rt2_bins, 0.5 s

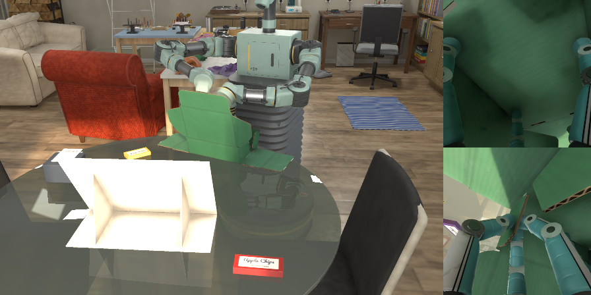R 559 -126 63, 41 -1 -91, 3 100 0, 0, tips 0 -10 145, 4 2 146, -6 3 146. L 516 12 14, 0 0 -100, 100 -4 0, 142, tips 0 82 147, 72 -41 146, -71 -42 146. Base. Camera 2006 713 762, -82 -40 -41, -44 90 -2

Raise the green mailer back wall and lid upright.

0 124 128 114 127 124 129 196 128 128 128 128 128 128 128 128 128 128 128 128 128 128 128 15 128 128 128 127 128 128 128 128 128 128 128 128
